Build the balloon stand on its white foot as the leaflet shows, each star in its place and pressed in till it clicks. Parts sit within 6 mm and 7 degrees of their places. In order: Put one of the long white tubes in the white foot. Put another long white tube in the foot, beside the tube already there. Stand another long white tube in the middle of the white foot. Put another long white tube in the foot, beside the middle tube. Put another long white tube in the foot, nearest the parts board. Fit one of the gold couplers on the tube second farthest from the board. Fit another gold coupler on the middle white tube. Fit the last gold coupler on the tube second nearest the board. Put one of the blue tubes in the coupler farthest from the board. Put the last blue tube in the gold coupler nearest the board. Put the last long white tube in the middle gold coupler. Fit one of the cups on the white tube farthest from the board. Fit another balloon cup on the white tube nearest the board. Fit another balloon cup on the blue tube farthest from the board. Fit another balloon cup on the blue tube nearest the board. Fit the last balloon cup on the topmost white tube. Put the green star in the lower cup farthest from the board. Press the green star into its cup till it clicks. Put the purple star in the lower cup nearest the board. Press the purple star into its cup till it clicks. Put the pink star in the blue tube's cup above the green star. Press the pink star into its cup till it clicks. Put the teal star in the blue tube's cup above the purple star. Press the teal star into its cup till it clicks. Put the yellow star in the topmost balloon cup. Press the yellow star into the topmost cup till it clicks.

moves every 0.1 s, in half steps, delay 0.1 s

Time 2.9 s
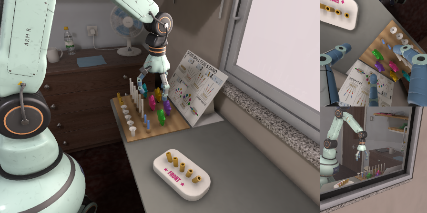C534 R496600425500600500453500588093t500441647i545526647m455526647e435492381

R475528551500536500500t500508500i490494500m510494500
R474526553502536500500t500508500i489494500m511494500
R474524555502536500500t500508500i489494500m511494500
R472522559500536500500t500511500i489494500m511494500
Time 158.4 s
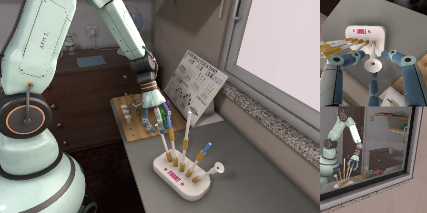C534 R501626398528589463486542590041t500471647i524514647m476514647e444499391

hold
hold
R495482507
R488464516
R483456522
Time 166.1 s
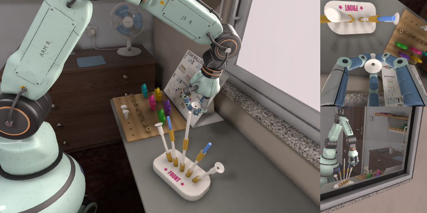C534 R532599392484597518481479596011t500485647i512506646m489506646e461504374

R534468404504500503500
R530472403504498503500
R522478404503498505500
R515486409t500510495i491493495m507494496
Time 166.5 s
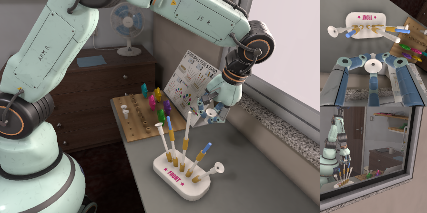C534 R539592369481596522481475595011t500485647i512506646m489506646e468507363

R509496422502500502500
R502508440
R499518465
R496524487
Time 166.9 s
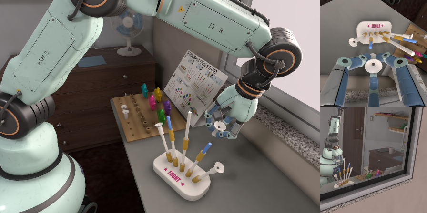C534 R540592356480595523481473595011t500485646i512506646m489506646e470509358

R496516497
R498506500
hold
hold
R500504502499500504500
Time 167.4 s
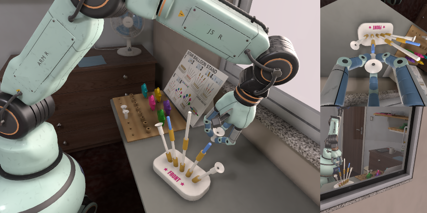C534 R539595355480595523481474595011t500485646i512506646m489506646e471509358

R500510502499498508500
R502512502499498508500
R501512504499498508500
R499512504499498508500m506494496
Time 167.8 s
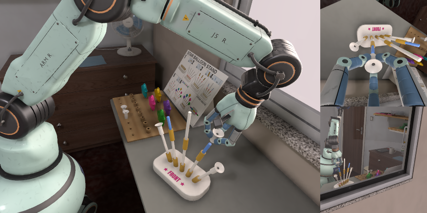C534 R539597355476595522481474595011t500485646i512506646m489506646e473511357

R499514504
R499512504500500502500
R498508502
R498508502
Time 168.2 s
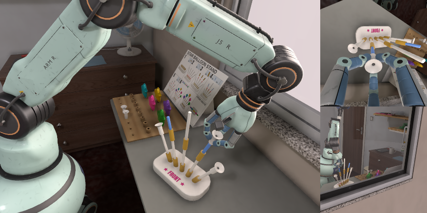C534 R539600356472594521482473595012t500485646i512506646m489506646e475513358

R498508502
R498510502
R498510502
hold
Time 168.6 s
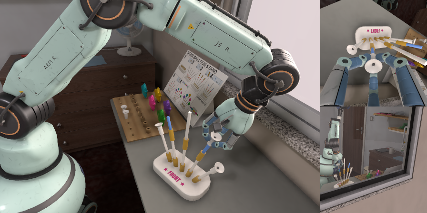C534 R539601357472594521482473595012t500485646i512506646m489506646e476514358

hold
hold
R498508502
R497514504
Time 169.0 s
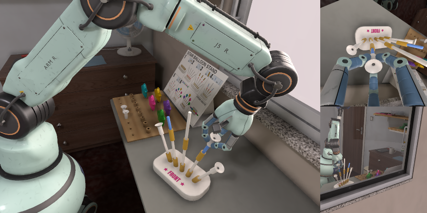C534 R538602357472594521482473595012t500485646i512506646m489506646e476514358

R497516504
R497516504t500508497i493494496m504495498
Rt500503499i498498499m501498499
Rt500499500i501501500m499501500
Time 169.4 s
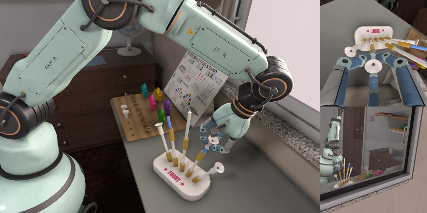C534 R538606358472594521482473595012t500485646i512506646m489506646e476514358

R498502500t500497500i503502500m497502500
Rt500495500i504502500m496502500
Rt500486500i513507500m487507500
Rt500489500i511506500m489506500
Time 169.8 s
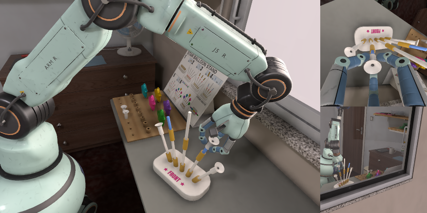C534 R538606358472594521482473595020t500480647i515509646m485508646e476514358

hold
Ri503502500
hold
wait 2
R507482497
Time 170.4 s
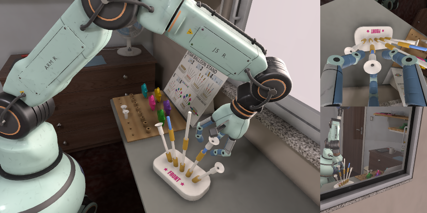C534 R538606358472594521482473595042t500471647i525514646m475514646e476514358

R511462492
R515448492
R515444496
R510448516498500500500
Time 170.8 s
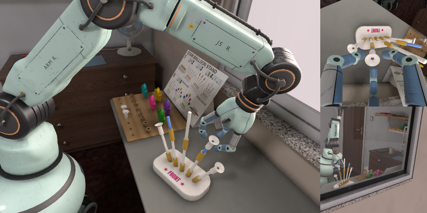C534 R540599356472594521482473595042t500471647i525514646m475514646e476514358

R503460537
R491472563498500498500
R482484584499500496500
R471496593497500495500
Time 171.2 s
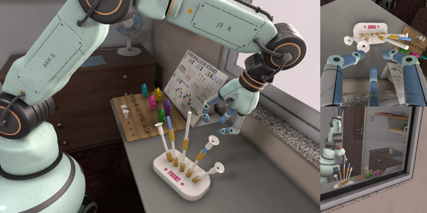C534 R540589366474595519481475595042t500471647i525514646m475514646e471510364

R462506596497500495500
R459512593497502495500
R455518593497502495500
R451522588497500495500
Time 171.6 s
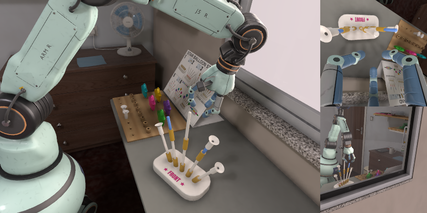C534 R533591385477596517481478596042t500471647i525514646m475514646e464505371

R447524585497500493500
R446528585497502493500
R444530581497502493500
R442532579497500493500
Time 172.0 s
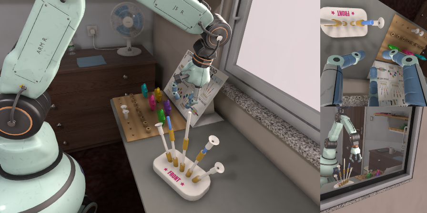C534 R521596404481597514481482597042t500471647i525514646m475514646e455500378

R438534578495500495500
R439534574495502495500
R437538574497502493500
R433540571497500493500
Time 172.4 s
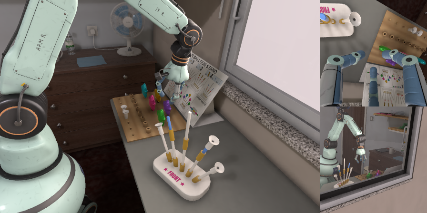C534 R508604421486598510481487597042t500471647i525514646m475514646e449498384

R432540569497500493500
R432542565497502493500
R432544563497502493500
R431546561497500495500
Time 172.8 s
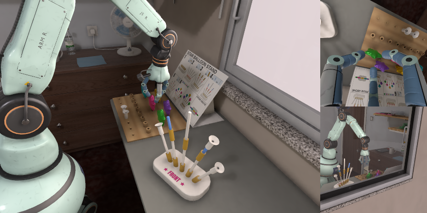C534 R494613436491599507481491598042t500471647i525514646m475514646e444498389

R429548561497500495500
R429550559497502495500
R428552554497502495500
R428554550497500495500
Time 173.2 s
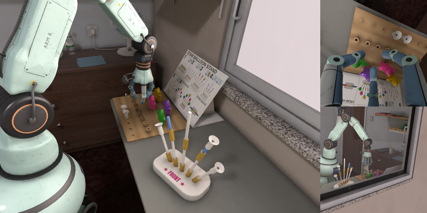C534 R478623449495600504482495598042t500471647i525514646m475514646e441501398

R429558546499500496500
R438558538499500496500
R447556531498500498500
R463550521
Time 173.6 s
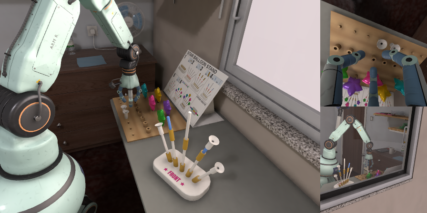C534 R464636459499600501482498598042t500471647i525514646m475514646e439506408

R478540511500500500500
R492520503
R498506500
hold
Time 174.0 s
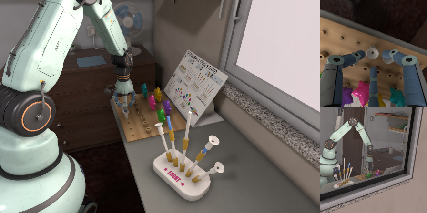C534 R458644462499600501482499598042t500471647i525514646m475514646e439511415

hold
R502514500500500498500
R502530500
R500540500500502498500
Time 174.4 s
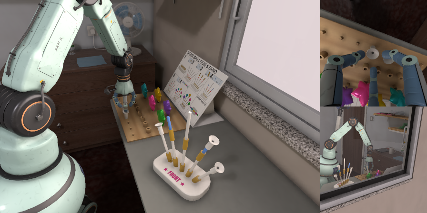C534 R458645462500600501482499598042t500471647i525514646m475514646e439511415

R500544500
R500540500
R502532500
R500516500
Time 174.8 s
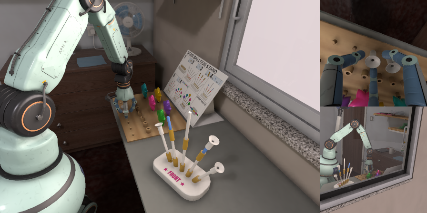C534 R458654462500600501482499598042t500471647i525514646m475514646e441517420

R500504500
hold
Rt500505500i496498500m503498500
hold
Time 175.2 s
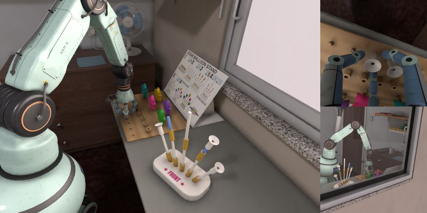C534 R458656462501600501482499598040t500472647i525514646m476514646e442518421

Rt500505500i496498500m503498501
Rt500505500i496498500m504499500
Rt500505500i496498500m504498500
Rt500505500i496498500m505498500
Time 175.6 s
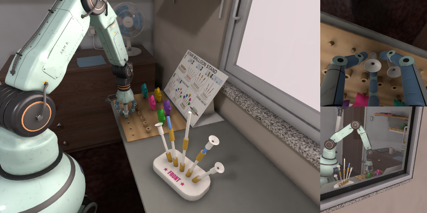C534 R458656462501600501483499598030t500478647i520512646m479512647e442518421

Rt500505500i496498500m504498500
Rt500505500i496498500m504498500
Rt500505500i496497500m504497500
Rt500501500i496497500m504497500
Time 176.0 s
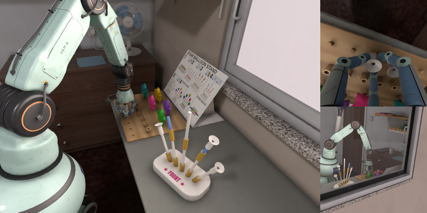C534 R458656462501600501483499598019t500484647i516509647m484509647e442518421

Ri496497500m504497500
Ri499500500m505498500
Rm505498500
R500500500t500504498i496498498m502499498
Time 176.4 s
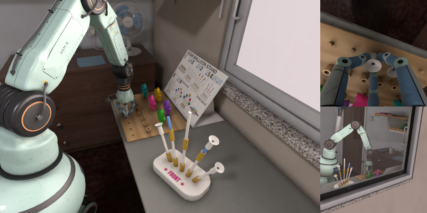C534 R458656462501600501483499598015t500483647i514508647m488507647e442518421

Rt500507497i491495496m505497496
Rt500508497i490494495m507496496
Rm507496496
hold
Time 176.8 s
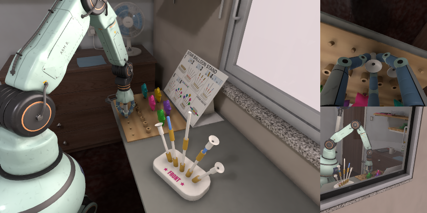C534 R458656462501600501483499598012t500485647i512507647m489507646e442518421

hold
R500482500
R502464498
R507456491
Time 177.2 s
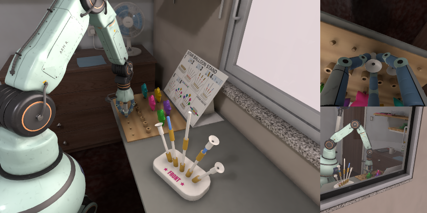C534 R458654462501600501483499598012t500485647i512507647m489507646e441517420

R513458478498500500500
R528456458496500497500
R539456441495498495500
R547454428493498495500
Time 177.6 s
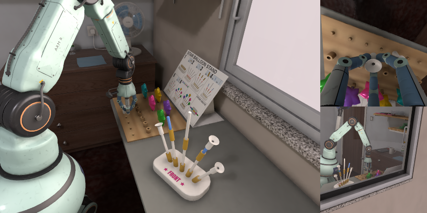C534 R463644455502600500482501598012t500485647i512507647m489507646e440510413

R551452422493500495500t500508496i490493494m508495495
R551450424493500495500t500509496i489492494m509494495
R549446424491498493500
R547442426489498492500
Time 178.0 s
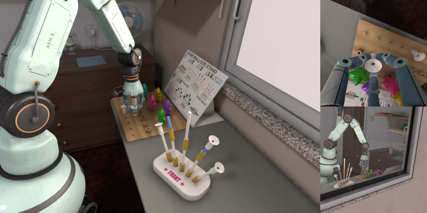C534 R474633438506600495482506598012t500485647i512507647m489506646e440502401

R546440430489500492500
R548436430489500492500
R548434432489498492500
R546432434491498493500
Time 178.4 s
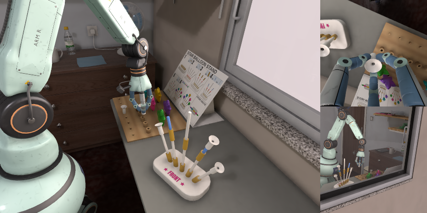C534 R484620423511599489481513597012t500485647i512507647m489506646e436495389

R544430433491500493500
R544428433491500493500
R545430436491498493500
R545432438491498493500
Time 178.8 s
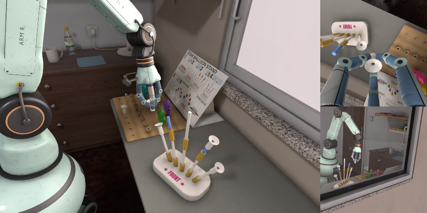C534 R495603406517597483481520596012t500485647i512507647m489506646e428490377

R543438441493500495500
R535456450494500497500
R530474460494500497500
R522498473
